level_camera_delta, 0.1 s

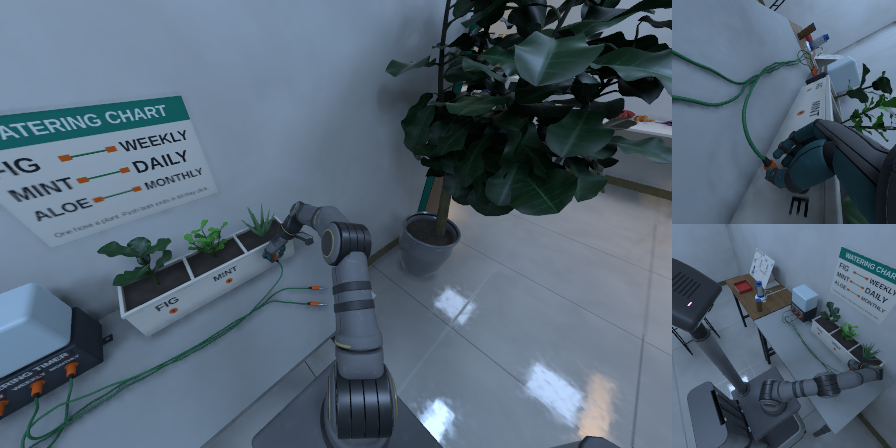R -223 622 564, -17 96 23, -81 0 -58, 14, tips 14 26 104, 19 52 106, 2 53 105. Base. Camera 688, 0 63 77, 100 0 0

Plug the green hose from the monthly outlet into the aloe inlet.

R515474482498505497512t499493500i499508500m500507500 B500500500
